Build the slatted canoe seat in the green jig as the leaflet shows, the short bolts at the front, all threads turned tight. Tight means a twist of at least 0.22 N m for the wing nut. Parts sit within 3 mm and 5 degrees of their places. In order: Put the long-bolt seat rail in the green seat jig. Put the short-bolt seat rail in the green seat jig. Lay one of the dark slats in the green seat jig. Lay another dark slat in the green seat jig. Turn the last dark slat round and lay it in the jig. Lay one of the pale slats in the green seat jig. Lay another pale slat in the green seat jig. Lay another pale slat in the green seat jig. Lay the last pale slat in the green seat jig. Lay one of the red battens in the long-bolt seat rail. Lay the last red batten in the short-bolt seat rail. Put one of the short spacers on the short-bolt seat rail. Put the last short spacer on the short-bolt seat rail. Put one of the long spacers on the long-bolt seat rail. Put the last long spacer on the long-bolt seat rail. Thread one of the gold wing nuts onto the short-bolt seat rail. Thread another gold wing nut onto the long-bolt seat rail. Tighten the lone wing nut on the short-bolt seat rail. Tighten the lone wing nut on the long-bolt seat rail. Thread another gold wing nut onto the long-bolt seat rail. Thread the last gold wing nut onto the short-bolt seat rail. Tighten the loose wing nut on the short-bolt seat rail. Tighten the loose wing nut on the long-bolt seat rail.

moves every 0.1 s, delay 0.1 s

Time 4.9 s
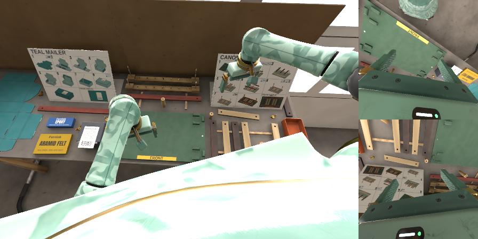C562 R560640362501600500404501473110e604566308 L462654310500600501404500472110e445609240 E484562

hold
R500490499 L493493499500504500500
R500475499500500500460 L481482498500509500460
R499457499500500500460 L465472497500512500460
R497442499500500500461 L450466496500513500468
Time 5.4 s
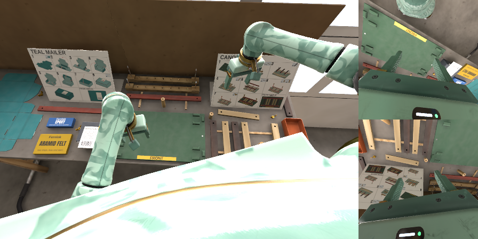C562 R560633362501600500404501473070e605564308 L457649309500600501402500480070e444609239 E484562

R497443499 L449468496500512500500e495499502
R498455499 L459475497500509500500e493499504
R499465499 L467481499500506501500e458496505
R499467499 L470483498500506501500e433491504
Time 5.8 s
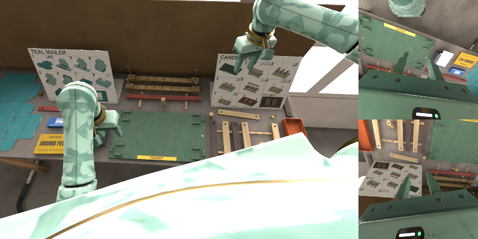C562 R559612361501600500404501473042e609555309 L439637308501600501400501495049e442609240 E484562

R497460499 L463480496499508501500e421482503
R496448499 L451473495499512500500e415470502
R497444498 L441467494499514499500e414458499
R498454498 L437464494499516499500e423451494
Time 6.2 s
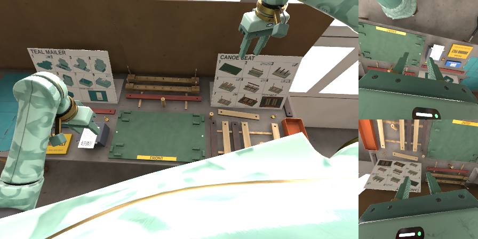C562 R558594361500600500404500473042e610548311 L421627306499600501400499510049e411602241 E484562

R499471499 L437463494499516500500e435448490
R500487500 L438463495500516500500e446447488
L438464495500516499500e458452487
L438464495500516499500e468457488
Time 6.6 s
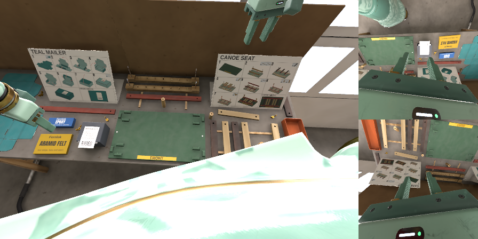C562 R558583361500600500404500473042e609542312 L395612304500600501405499533049e383581237 E484562

L438464494500516500500
L438464495500516500500e482466494
L439464495500516500500e485468498
L439464495500516501500e488469502
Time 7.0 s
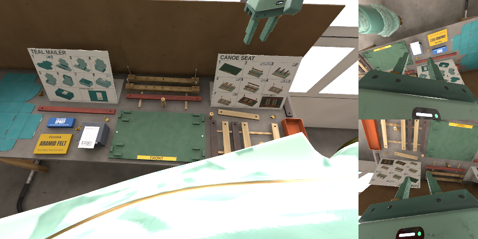C562 R558583361500600500404500473042e609542312 L369597302501600500416500554049e372565233 E484562

L446468495500515501500e491472504
L458474496500512501500e494477506
L473484498500508501500e497486506
L488493499
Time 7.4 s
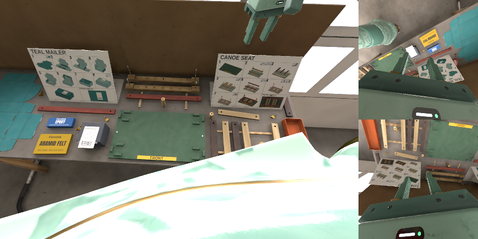C562 R558583361500600500404500473042e609542312 L348584300501600500427500569049e368553234 E484562

hold
hold
hold
hold
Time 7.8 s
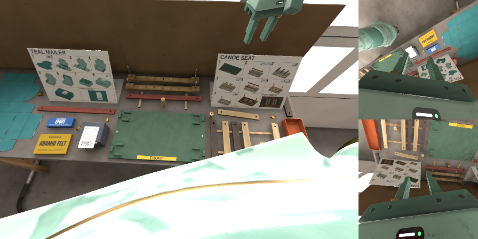C562 R558583361500600500404500473042e609542312 L346583299500600500428500570049e368551234 E484562

R500500499
R500502499 L500502500
R501506500e501504499 L500506500e499501499
R501509500e502507499 L500510500e498503498
R500513500e502510500 L500512500e498508498
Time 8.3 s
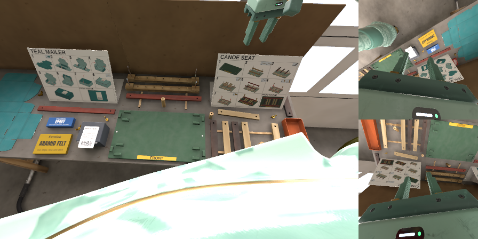C562 R558584361500600500404500473042e609541312 L346584300500600500428500570049e368551234 E484562

R500515500e501514500 L500515499e498512499
R500518500e501517500 L500518499e498514498
R500521499e501519499 L500521500e499517499
R500524499e502519499 L501523500e499518499
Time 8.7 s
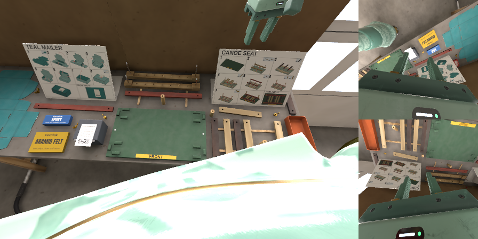C562 R558584361500600500404500473042e610539312 L346584299500600500428500570049e367548233 E484562

R500524500e501519499 L501523500e499518499
R500521500e501519500 L500521499e499517499
R500517500e501517500 L500518499e499516500
R500516499e501516500 L500516499e499516500
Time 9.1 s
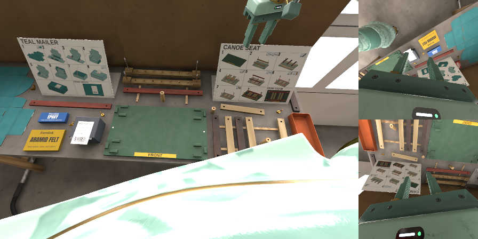C562 R558585360500600500404500473042e610539312 L347585299500600500428500570049e367548232 E484562

R500518499e501517500 L500517500e499516500
R501518500e501518500 L500518500e499517500
R501519500e501519500 L500520500e499518500
R500519500e501518500 L500519500e499518500
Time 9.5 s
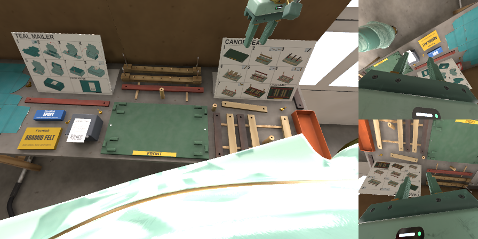C562 R558585360500600500404500473042e610539311 L347585299500600500428500570049e367547231 E484562

R500519499e501518500 L500519499e499517500
R500517499e501517500 L500517499499500500500e499516500
R500517500e501518501 L500517499e499517500
R500520500e501520501 L500520500e499520500
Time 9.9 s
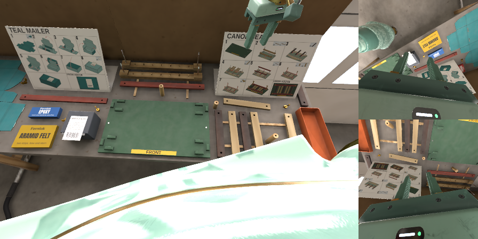C562 R558585359500600500404500473042e611538311 L347585298500600500429500570049e366546230 E484562

R500521500e501521501 L500521500e499520499
R500520500e501521501 L500521500e499520499
R500521500e501521501 L500521499e499520499
R500520499e501520501 L501520500e499519499
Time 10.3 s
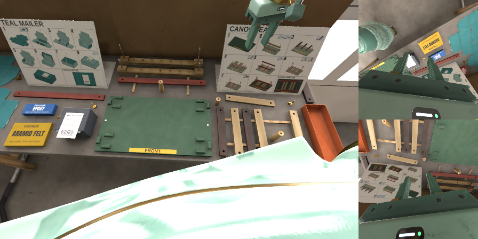C562 R559585358500600500404500473042e612538310 L347585297500600500428500570049e366545229 E484562

R500519499e501519501 L501519500e498518499
R500521500e501521501 L500521500e498520499
R500524500e501523501 L500523499e498522499
R500523500e501522501 L500522500e498522499
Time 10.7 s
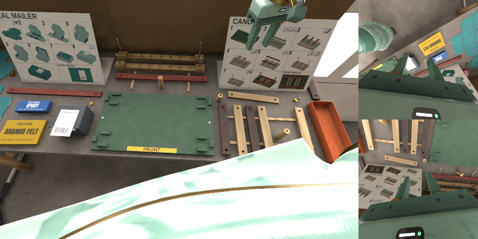C562 R559585356500600500404500473042e612537309 L348585295500600500428500570049e366544227 E484562

R501522500e502522501 L500522500e498522499
R501523500e502523501 L500523500e498522499
R500524499e501524502 L500524499e498522499
R500523499e501523502 L500523499e498521499
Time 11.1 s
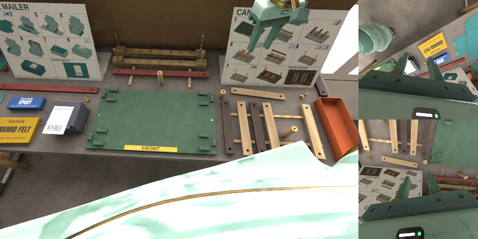C562 R560585354500600500404500473042e614537307 L348585293500600500429500570049e366544225 E484562

R500521500e501521502 L500521500e498520500
R500521500e501521502 L500521500e498520500
R500521500e502521502 L500522500e498520499
R501523500e502523502 L500523499e498521499
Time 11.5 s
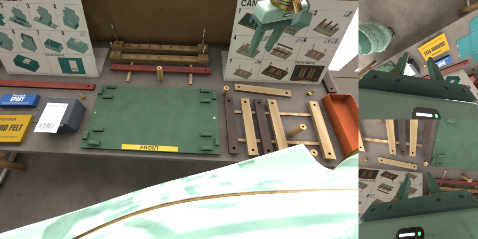C562 R560585352500600500404500473042e615537306 L349585291500600500428500570049e366543222 E484562

R500522500e502523502 L500522499e498521499
R500522499e502522502 L501522500e498520499
R500522499e502522502 L500522500e498519499
R501521500e502521502 L500521499e498519499
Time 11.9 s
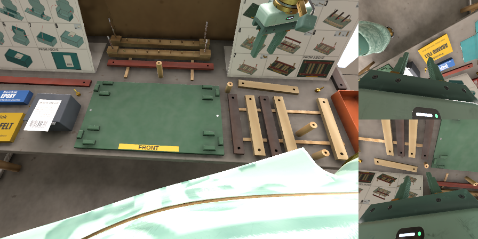C562 R561585349500600500404500473042e617537303 L350585288500600500428500570049e366542219 E484562

R500520500e502521502 L500519499e498519499
R500519500e502521502 L500519499e498518500
R500519499e502520502 L500519500e498517499
R500519499e502520502 L500520500e498517499
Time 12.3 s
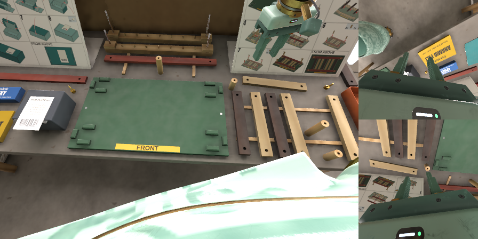C562 R562585346500600500404500473042e618537301 L351585284500600500429500570049e366541215 E484562

R500519499e502520502 L500519499e498517499
R500516500e502519502 L500516499e498516499
R501513500e502517502 L501512500e498515500
R501509499e502513501 L501509500e499511499
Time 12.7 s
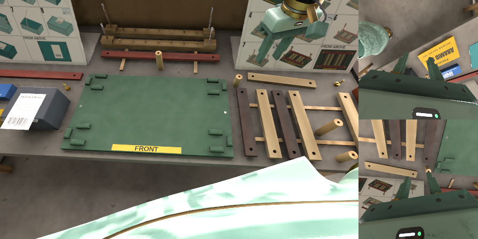C562 R563584342500600500404500473042e620537299 L352584281500600500429500570049e366539211 E484562

R500506499e501508501 L500506499e499507499
R500502499
hold
hold
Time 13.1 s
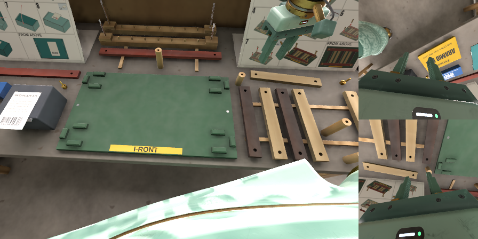C562 R564582340500600500404500473042e621537298 L352582279500600500429500570049e366539210 E484562

hold
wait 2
B501499496
B502496487
B503492476
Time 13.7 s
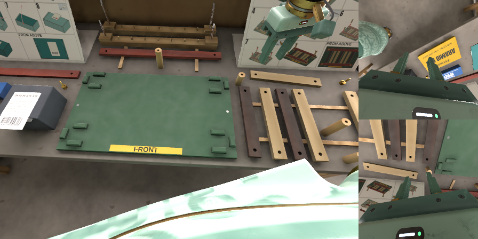C562 R564582340500600500404500473042e621537298 L352582279500600500429500570049e366539210 E484562

B504489465
B505486455
B506483445
B507480437
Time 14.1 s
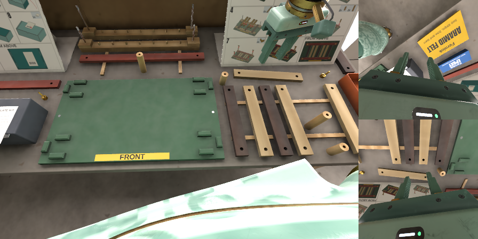C562 R564582340500600500404500473042e621537298 L352582279500600500429500570049e366539210 E484562

B508478430
B508476425
L501499499501500500500 B508475421
B508474419
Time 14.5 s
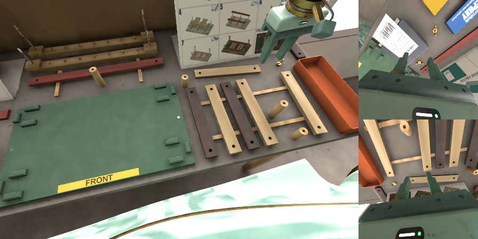C562 R564582340500600500404500473042e621537298 L352582279500600499429500570049e366539210 E484562

B509474418
B509474419
B509475422
B508477426
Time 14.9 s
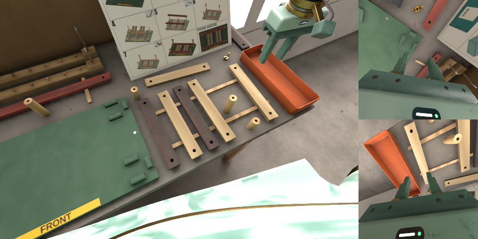C562 R564582340500600500404500473042e621537297 L352582279500600500429500570049e366539209 E484562

B507479431
B506481438
B506483447
B506486456
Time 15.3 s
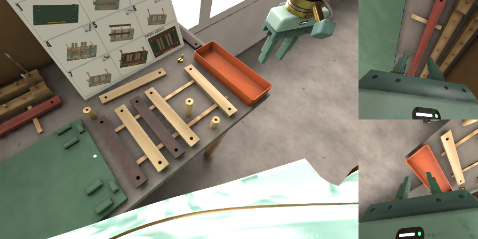C562 R564582340500600500404500473042e621537297 L352582279500600500429500570049e366539209 E484562

B505489466
B503493476
L499500499 B501496488
hold
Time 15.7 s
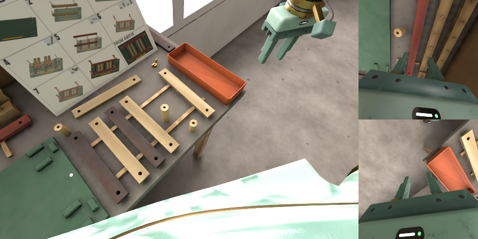C562 R564582340500600500404500473042e621537297 L352582279500600500429500570049e366539209 E484562

hold
hold
hold
hold
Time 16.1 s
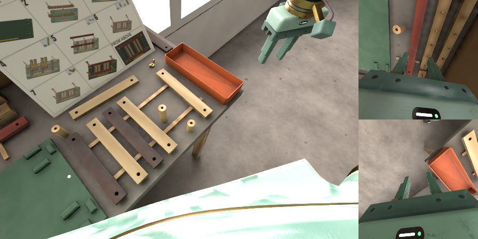C562 R564582340500600500404500473042e621537298 L352582279500600500429500570049e366539209 E484562

hold
E503500
E520499
E549497
E584494
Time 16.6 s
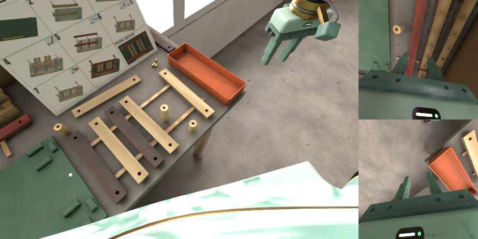C562 R568582338500600500403500477042e623537293 L354582285500600500431500573049e365539214 E486562

E614492
E631491
E633492
E618493
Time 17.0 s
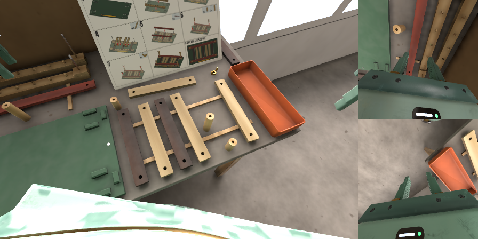C560 R607583297500600500403500523042e637537232 L392583345500600500471500596049e371540277 E513560

E589494
E553496
hold
hold
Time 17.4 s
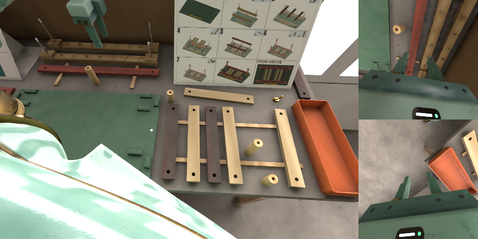C559 R623583254500600500417500556042e627538183 L439583376500600500507500600049e395540320 E534559

hold
hold
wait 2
L494505511502500500500
L488512523504500500500
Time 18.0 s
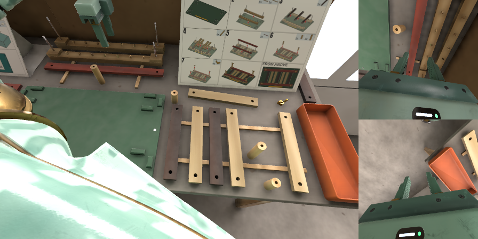C559 R623583252500600500418500558042e626538181 L442583377500600500509500600049e396540322 E535559

L482519537505500499500
L477523546507499499500
L475526550508499499500
L476525548509500500500
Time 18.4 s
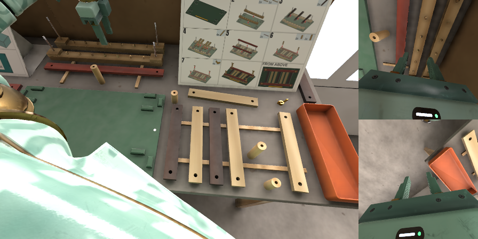C559 R623583252500600500418500558042e626538181 L435590391501600507509493599049e400544325 E535559

L481519539507500500500
L486513527506500500500
L492506514
hold
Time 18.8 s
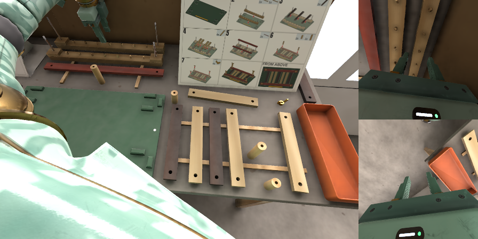C559 R623583252500600500418500558042e626538180 L427599407502599516508484598049e407550329 E535559

L500499501
hold
hold
L502513500
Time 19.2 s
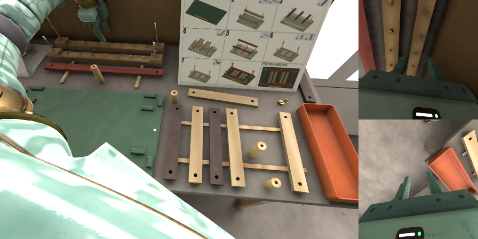C559 R623583252500600500418500558042e626538181 L426599409501598517509483598049e408551329 E535559

L503526501
L503531501
L501527500
L501516499
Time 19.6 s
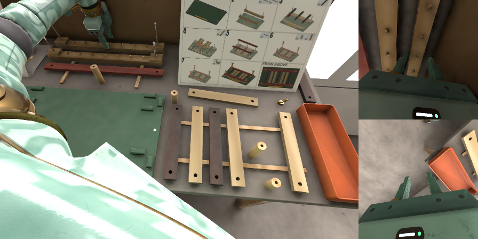C559 R623583252500600500418500558042e626538181 L427608409501598517509483598049e409554329 E535559

hold
hold
L500499499500500500460
L500500500500500500460
